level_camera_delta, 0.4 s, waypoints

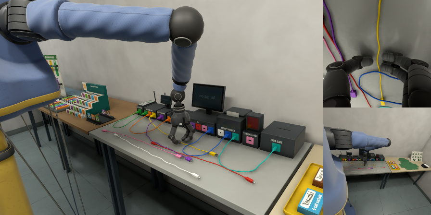R 60 561 1088, 2 100 -4, 84 1 54, 18, tips 0 -21 159, 15 20 160, -15 19 160. Base. Camera 570, -3 31 95, 100 9 0

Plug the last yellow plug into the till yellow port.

R499508500501500500499t500499500i500500500m500501500 B500500500
